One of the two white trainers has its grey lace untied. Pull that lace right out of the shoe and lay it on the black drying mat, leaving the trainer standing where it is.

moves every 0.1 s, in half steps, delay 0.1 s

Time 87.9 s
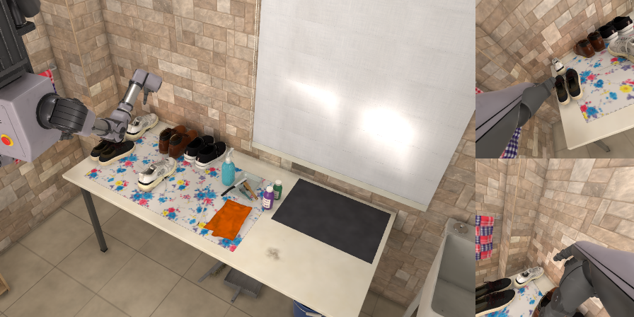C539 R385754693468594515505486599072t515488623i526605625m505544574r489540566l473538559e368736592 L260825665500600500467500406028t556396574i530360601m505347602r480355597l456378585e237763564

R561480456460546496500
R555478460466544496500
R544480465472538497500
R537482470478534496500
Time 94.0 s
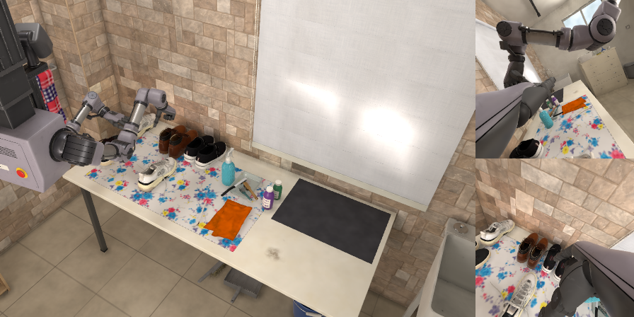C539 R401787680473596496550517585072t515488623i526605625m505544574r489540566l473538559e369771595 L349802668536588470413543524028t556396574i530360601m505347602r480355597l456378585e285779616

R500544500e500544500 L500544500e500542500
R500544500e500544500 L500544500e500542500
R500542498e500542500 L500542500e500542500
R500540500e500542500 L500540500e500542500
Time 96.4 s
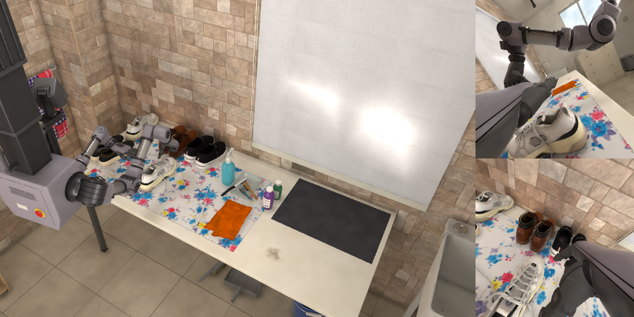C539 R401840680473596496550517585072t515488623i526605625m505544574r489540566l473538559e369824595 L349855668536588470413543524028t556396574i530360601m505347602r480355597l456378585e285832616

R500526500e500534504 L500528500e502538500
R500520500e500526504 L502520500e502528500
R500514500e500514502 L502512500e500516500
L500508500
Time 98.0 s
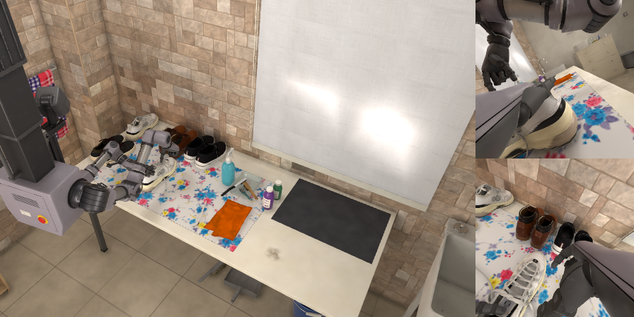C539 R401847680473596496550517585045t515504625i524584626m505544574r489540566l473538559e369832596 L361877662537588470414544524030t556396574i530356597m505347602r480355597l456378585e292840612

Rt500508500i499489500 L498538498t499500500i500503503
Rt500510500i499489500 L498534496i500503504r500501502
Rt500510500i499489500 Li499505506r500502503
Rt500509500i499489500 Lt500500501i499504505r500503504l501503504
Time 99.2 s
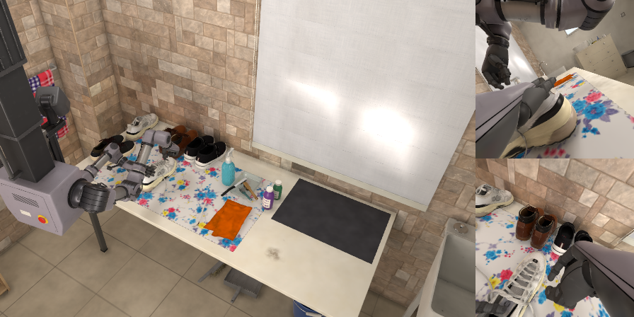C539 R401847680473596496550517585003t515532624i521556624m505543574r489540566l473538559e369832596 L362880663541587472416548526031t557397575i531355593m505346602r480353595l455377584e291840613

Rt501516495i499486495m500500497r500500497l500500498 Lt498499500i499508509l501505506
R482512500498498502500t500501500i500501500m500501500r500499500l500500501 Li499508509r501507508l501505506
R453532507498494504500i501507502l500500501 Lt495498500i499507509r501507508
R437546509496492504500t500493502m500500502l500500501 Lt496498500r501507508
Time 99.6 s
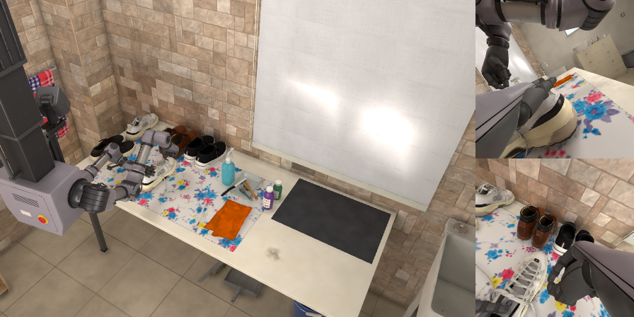C539 R399849680473596495549518585000t515539623i521553623m505544573r489540565l473538559e369832596 L362880663541587472416548526031t557397575i530356594m505347602r480354596l456378585e291840613

R445548508496494504500 Li499507509r501507507
R463542506 L495526493i499510512l501505505
R482542502500498502500 Lt497499500i498512513
R490542499 Lt498499500r501507507
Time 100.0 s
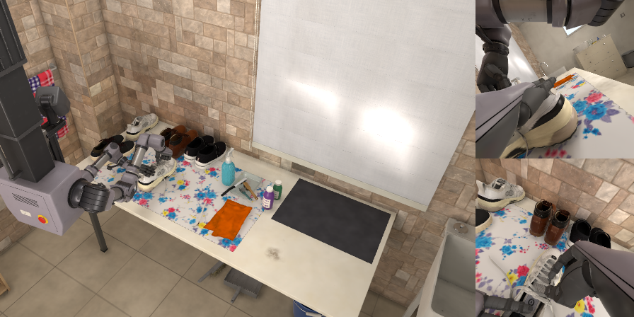C539 R389858683471595492546521586003t515533624i522559625m505543574r489540566l473538560e362834595 L362880663541587472416548526031t557396574i531354593m505347602r480355597l456379587e291840613

R496540498 Lt497499500i498513514
R496528500
R498516496t499500500 Lt497499500i498512513r501507507l500502502
Rt499503499i500498499 Lt496499500
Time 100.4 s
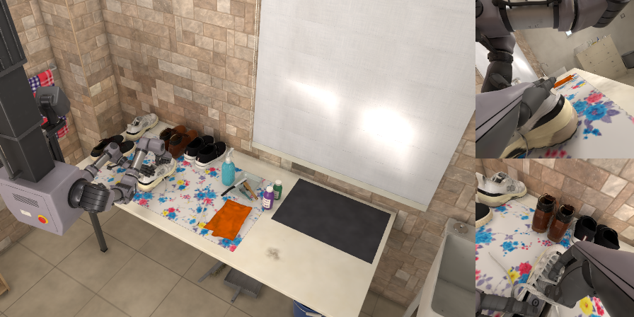C539 R388864683471595492545521587003t516533624i522559625m505543574r489540566l473538560e361836593 L362880663541586471417548526031t557396574i531355595m505347602r480356597l456380587e291840613

Rt500507498i500494498m500500498r500501498l500500498 Li498513514l500501502
Rt500512496i499489496m500500497r500500497 Lr501507508
Rt500515495i499487495m500500497l500500497 Lt496498500i498513513l500501502
R500502498t500512496m500500497r500500497 Li498512513r501507507l501503503
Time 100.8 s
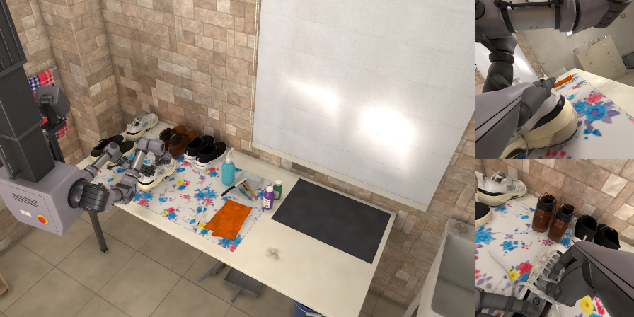C539 R388865683471595492545521587000t517540622i521552623m505544571r489540563l473538557e361836593 L362879663541586471417549526030t556396574i530355595m505347602r480356598l456378586e291840613

Rm500500497r500500497l500500498 Li498513513r501506506l501504504
Rt500510496m500500497l500500498 Lt497499500i498514513
Rt500510496i499492497m500500497r500500497l500500498 Lt495498500i498514514l500501501
Rm500500497l500500498 Li498514513
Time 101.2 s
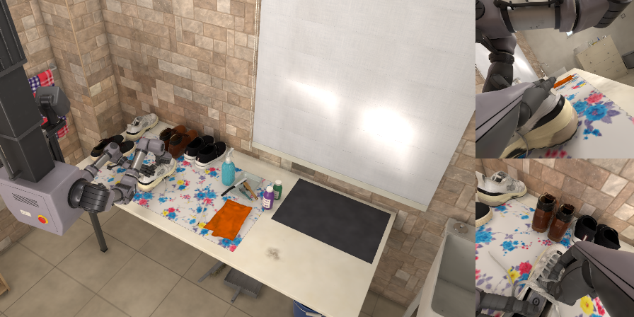C539 R388865683471595492545521587000t516541622i521551622m505544568r489540560l473538555e361836593 L362879663541586471417549526029t557396574i530357597m505347602r480356598l456379587e291840613

Rm500500497r500501497l500501498 Lt496499500
Rt500511496m500500497l500501498 Lt498499500
R502496496i499492496r500501498l500501498 Lt497499500i498514513l500501501
R509484495m500501498r500501499 Lt496499500i498513513
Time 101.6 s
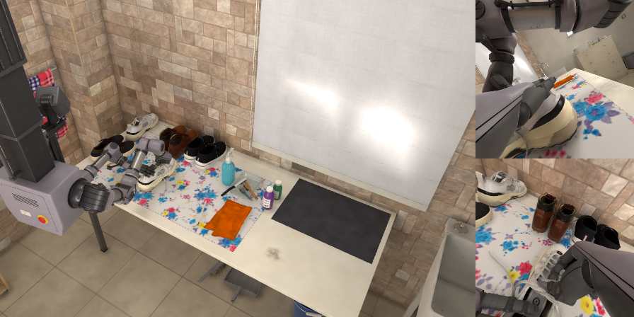C539 R388865683471595492545521587000t516541622i521550623m505544565r488541557l473539553e361836593 L362879663541586471417549526029t557396574i530357597m505347602r480356598l456378586e291840613

R515472494r500501499l500501499
R519466494i499491496r500502499 Lt495499500
R517468494l500501499
R509480495t501507498i499493497 Lt497499501
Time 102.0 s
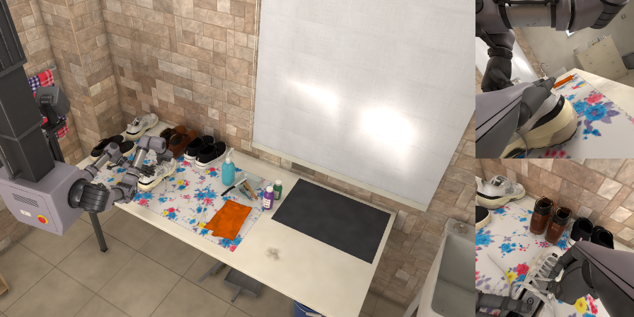C539 R391859682471595492545521587000t515543622i521551623m505545563r488543556l472540551e363835594 L362879663541586471416549526030t555396574i530357596m505347602r480355597l456378585e291840613

Rt501509497i499491496 Lt498499501r501506506
R502498496t502509497i499490496 Li498514514
Lt495498500
R506498497t502510496 Ll500501501
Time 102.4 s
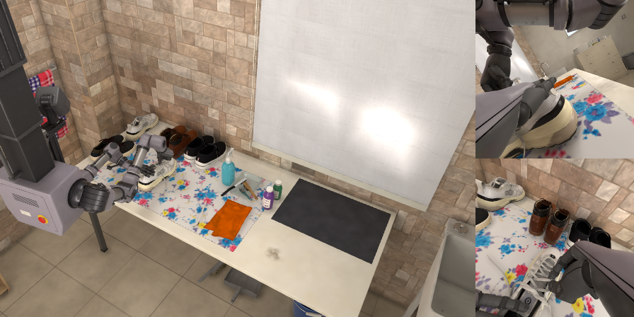C539 R391858682471595492545521587000t515543622i521551623m505545563r488543556l472540551e363834595 L362879663541586471416549525030t557397575i530356596m505347602r480355597l456378585e291840613

R521496492500502500500i499489495 Lr501506507
R536496488 Lt494498500
R542504484 Li498515515
R538510484
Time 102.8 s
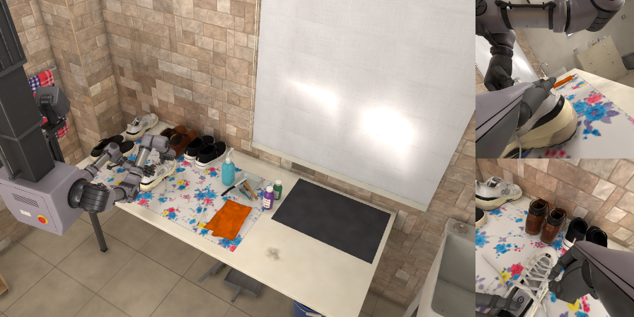C539 R396857681471595493546521586000t514544622i521551623m505545563r488543556l472540551e366834594 L362879663541586470416549526030t556396575i530356596m505347602r480355597l456378585e291840613

R523508488
R511502493 Lr501506506
hold
hold
Li498516515
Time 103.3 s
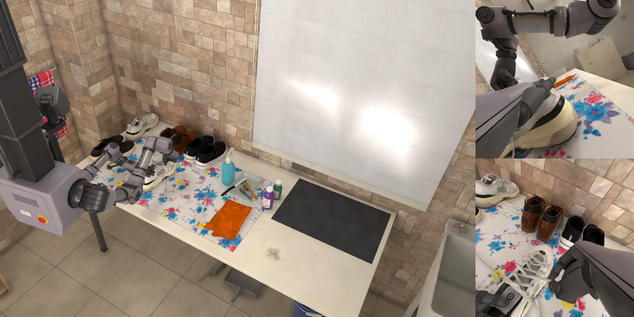C539 R399859679470595493546521586000t514544622i521551623m505545563r488543556l472540551e370835593 L362879663541586470416549526030t556396575i530357597m505347602r480356598l456378585e291840613

hold
Rt502505498i500495497m500500502r500499502l500500502 Li498516515
Rt501493501i500506500m500500506r500499505l500499504
Rt501484502i501514502r500497509l501497506 Ll500501502
Rt501482503i502516503m500499508r500499507l501498506
Rt500488502i501513502m500499506r500499505l500499505
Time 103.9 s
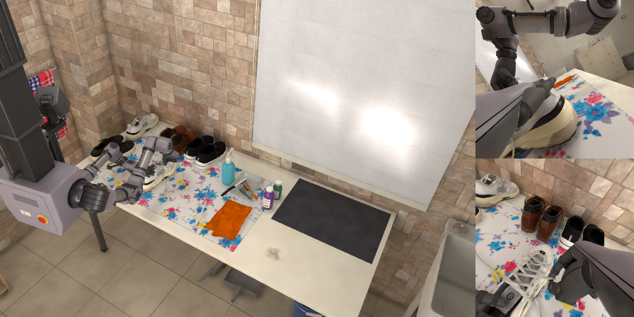C539 R399859679471595493546521586003t515534623i522560625m505544569r489541562l473538556e370835593 L362879663541586470417549525029t556396575i530357597m505347602r480356598l456377585e291840613

Ri501508501
Rm500500502 Lr501505506l501503504
R502500498502500498500
R504496500513500491500 Ll501504505
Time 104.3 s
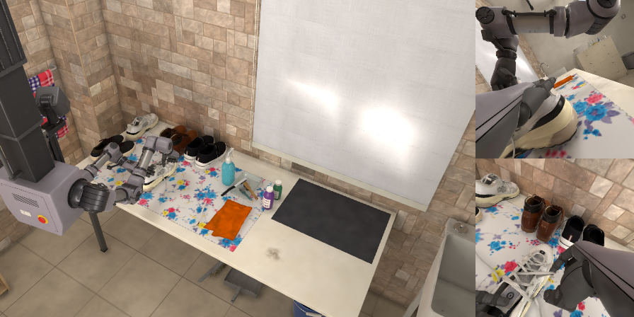C539 R399859679471595493546521586016t515526625i522570626m505543574r489541565l473538559e370835593 L362879663541586471417549526029t556396575i530357597m505347602r480356598l455377584e291840613

R506490505526500487500 Lt495498499r501504504
R507480507530500483500i500500499 Li498514514l501504505
R505474507526500485500t500503500i500498500
R494470501511502495500t500506500i499494500 Ll501504504
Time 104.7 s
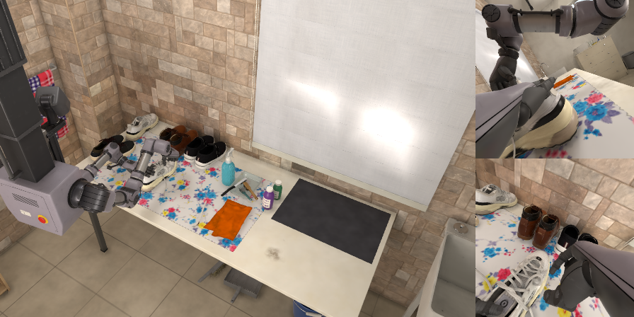C539 R401856681478597506547505588016t515526625i523570626m505543574r489541565l473538559e367839590 L362879663541586471417549526029t555396574i530357597m505347602r480356598l456377585e291840613

R484468496493504505500 Lt494498501i498514514l501505504
R479472492479506512500t500504500i499493500 Li498515514l501502501
R473486485472508515500t500502499i499496499 Ll500501500
R482498484479506512500t500508498i499491498m500500499r500500499l500500499 Lt495499500l500501500
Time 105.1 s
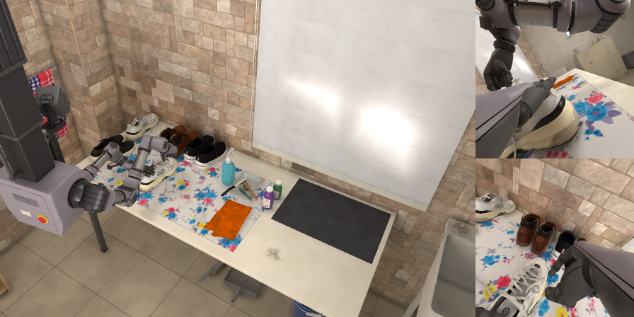C539 R399850682478597506549506587007t515532625i522564626m505543574r489541565l473538559e365837592 L362879663542586472417549526029t556396574i530357598m505347602r480357599l456378586e291840613

Rt500501500i500498500m500500501r500500501l500500501 Li498513512r500502502l500501500
Rm500500501l500500501 Ll500502500
Rm500500501l500500501 Lt494498500i498512512
Rt500498500 Li498512512l500501499
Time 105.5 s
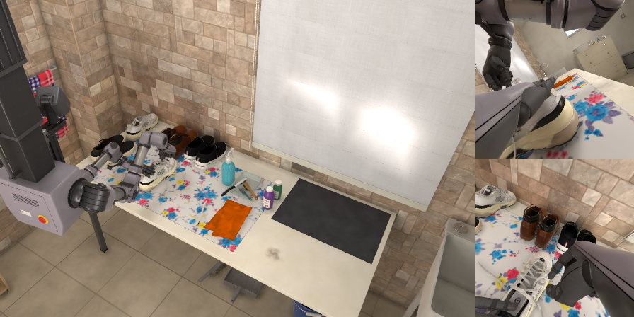C539 R396849680473596497551517585002t515535624i522559626m505543575r489540566l473538560e365834594 L362879663542586471417549526029t555396574i530358598m505347602r480356598l456378585e291840613

R498500498m500500499l500500499 Ll500501499
Ll500500499
R498502498 Lt494498501
Li498515514l500499501
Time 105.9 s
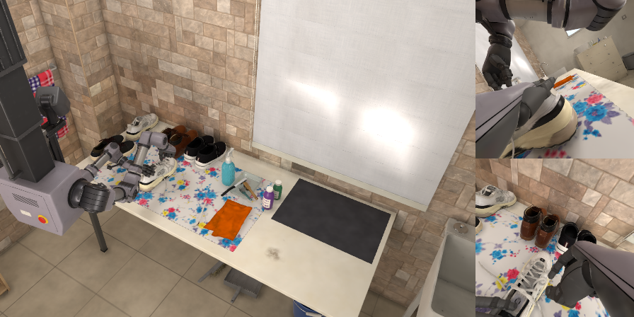C539 R396849680473596497551517585004t515533624i522560626m505543574r489541566l473538559e365834595 L362879663541586470416548525030t555396574i530356596m505347602r480355597l456380585e291840613

Ll500499501
Lt495499500l500500502
Lt495498500l500501501
R496502498500492500500 Li498514514l500501501
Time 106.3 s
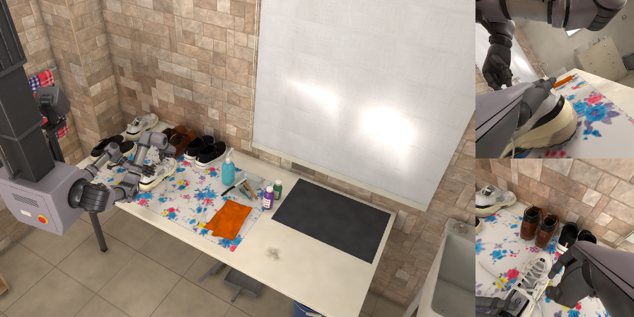C539 R396849680473596497551517585004t515533624i522560626m505543574r489541566l473538559e365834595 L362879663541586470416548525029t556396575i530357597m505347602r480355597l456378585e291840613

R494502499500480498500 Lt494498500l500500501
R496502502500470496500 Lt495498500
R496504504500466496500 Lt493498500i498515514
R496504504500466496500
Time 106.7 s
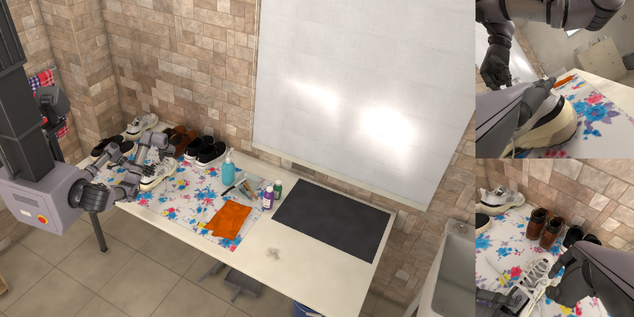C539 R395849680475597494540516590004t515533624i522560626m505543574r489541566l473538559e366834595 L362879663541586470416548525030t556396575i530356596m505347602r480355597l455376583e291840613

R494502503500466498500 Lt494498500l501503504
R492504501500466498500 Lt494498500r501504504
R492504501500464496500 Ll501504504
R494504501500464496500 Ll501504504
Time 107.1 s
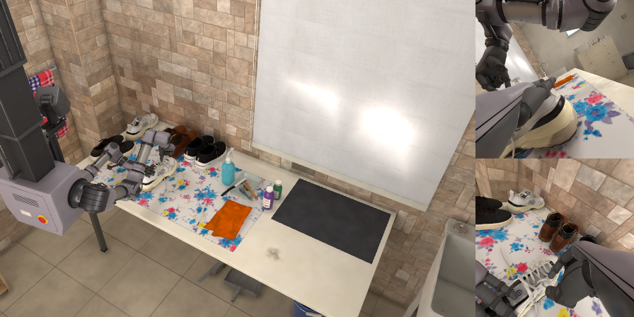C539 R394850681480597488513515598004t515533624i522560626m505543574r489541566l473538559e370831597 L362879663541586471416548525029t556396575i530358598m505347602r480356598l455376584e291840613

R494502501500466498500 Lr501504505
R494502503502466498500 Ll500501501
R492504503502466496500 Lt494498499r501504505
R492504501500466496500
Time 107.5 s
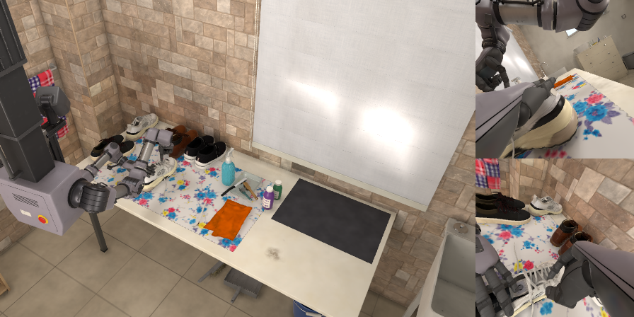C539 R393850682485598485492514599004t515533624i522560626m505543574r489541566l473538559e372828598 L362879663541586470416549525029t556396575i530358597m505347602r480355597l456379586e291840613

R494502501500466496500 Li498513513
R496502502500472498500 Lt495498500
R498502500500484500500 Lt496499501
R498502496500496500500 Li498514514
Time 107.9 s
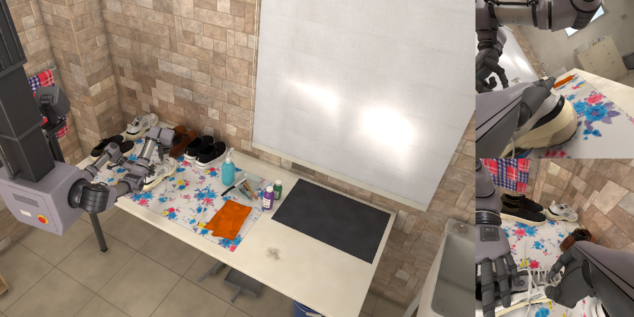C539 R392850683492598482468514594004t515533624i522560626m505543574r489541566l473538559e374824601 L362879663541586470416549525029t556396573i530356596m505347602r480355597l456378585e291840613

Lt493498501
hold
R498508500496496498500t500501500
R494518503487488491500 Ll500500501
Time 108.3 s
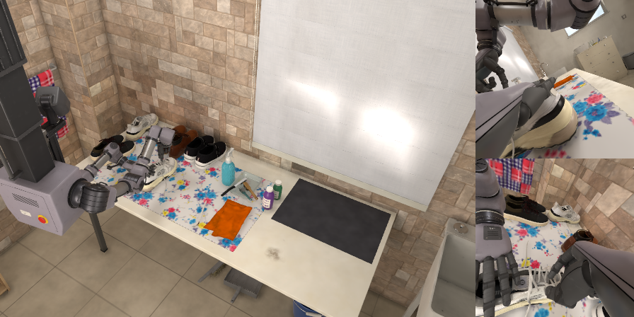C539 R392851683492598483467514593004t515533624i522560626m505543574r489541566l473538559e374824600 L362879663541586470416549525030t556396574i530356596m505347602r480355597l456378585e291840613

R489526507479480486500
R487530507477478485500 Li498515515
R490532503481480488500 Lr501505505l500501501
R492532501489488493500 Ll501502502
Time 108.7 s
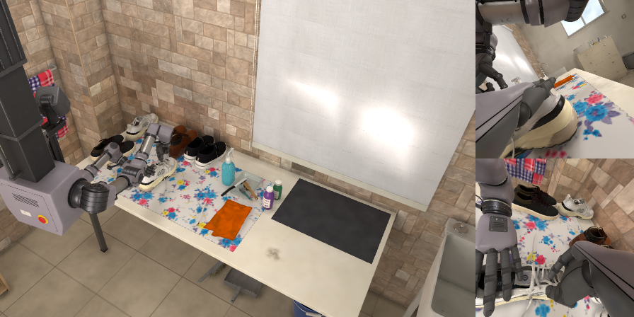C539 R391855684502595470458528586003t515534624i522560626m505543574r489541566l473538559e372816606 L362879663541586471416548525030t556396575i530356596m505347602r480355598l455376583e291840613

R494534499494494495500 Li498514514l501503503
R496540498 Li498515514
R496532498 Li498515514l500502501
R498518498 Li498514513r501503503l501502502
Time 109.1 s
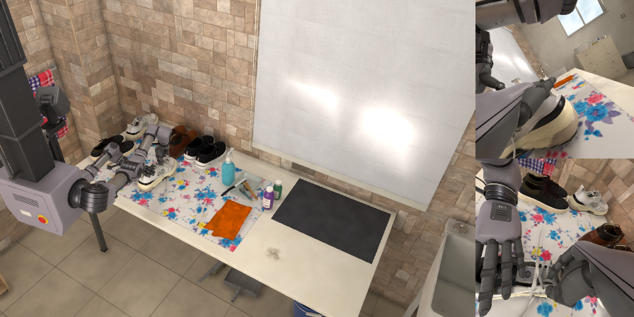C539 R390863684508593465454535582003t515534624i522560626m505543574r489541566l473538559e372811608 L362879663541586471417549526029t556396575i530357598m505347602r480356599l456377585e291840613

Lt492497499l500502501
Ll501502502
Rt500499500i499496500 Ll500502501
Ri499494500 Ll501502501
